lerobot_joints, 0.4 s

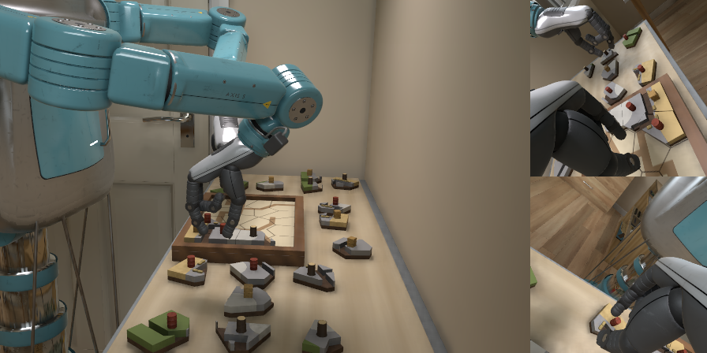R joints 82 17 -89 63 108 -107 -131, 446 -139 112, 0 0 -100, -100 2 0, 11, tips 15 28 124, 15 65 125, 7 44 74. L joints 95 48 -114 124 62 -36 25, 384 99 112, 0 0 -100, -45 89 0, 12, tips 14 -28 125, 15 -65 125, 6 -44 74. Torso joints 373. Base. Camera 691 -848 377, -23 94 -24, 97 24 2
{"right_j1.pos": 82.2, "right_j2.pos": 17.4, "right_j3.pos": -89.1, "right_j4.pos": 62.6, "right_j5.pos": 108.1, "right_j6.pos": -107.4, "right_j7.pos": -130.7, "right_grip.pos": 12, "right_thumb_x.pos": 15.3, "right_thumb_y.pos": 28.2, "right_thumb_z.pos": 124.4, "right_index_x.pos": 15.0, "right_index_y.pos": 65.0, "right_index_z.pos": 125.0, "right_middle_x.pos": 6.7, "right_middle_y.pos": 43.6, "right_middle_z.pos": 74.4, "left_j1.pos": 95.5, "left_j2.pos": 48.3, "left_j3.pos": -113.6, "left_j4.pos": 124.3, "left_j5.pos": 61.6, "left_j6.pos": -35.8, "left_j7.pos": 24.8, "left_grip.pos": 12, "left_thumb_x.pos": 14.4, "left_thumb_y.pos": -27.9, "left_thumb_z.pos": 124.9, "left_index_x.pos": 15.0, "left_index_y.pos": -65.5, "left_index_z.pos": 125.1, "left_middle_x.pos": 6.2, "left_middle_y.pos": -43.9, "left_middle_z.pos": 73.9, "t1.pos": 372.8, "forward.pos": 0.0, "left.pos": 0.0, "turn_left.pos": 0.0}

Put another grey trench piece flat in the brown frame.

{"right_j1.pos": 79.6, "right_j2.pos": 19.2, "right_j3.pos": -84.2, "right_j4.pos": 58.0, "right_j5.pos": 111.0, "right_j6.pos": -99.4, "right_j7.pos": -114.4, "right_grip.pos": 12, "right_thumb_x.pos": 15.4, "right_thumb_y.pos": 28.0, "right_thumb_z.pos": 124.5, "right_index_x.pos": 14.9, "right_index_y.pos": 65.2, "right_index_z.pos": 125.0, "right_middle_x.pos": 6.6, "right_middle_y.pos": 43.6, "right_middle_z.pos": 74.5, "left_j1.pos": 95.5, "left_j2.pos": 48.3, "left_j3.pos": -113.6, "left_j4.pos": 124.4, "left_j5.pos": 61.6, "left_j6.pos": -35.8, "left_j7.pos": 24.8, "left_grip.pos": 13, "left_thumb_x.pos": 14.6, "left_thumb_y.pos": -27.7, "left_thumb_z.pos": 124.9, "left_index_x.pos": 14.8, "left_index_y.pos": -65.4, "left_index_z.pos": 125.0, "left_middle_x.pos": 6.2, "left_middle_y.pos": -44.0, "left_middle_z.pos": 74.1, "t1.pos": 372.8, "forward.pos": 0.0, "left.pos": -0.1, "turn_left.pos": 0.0}
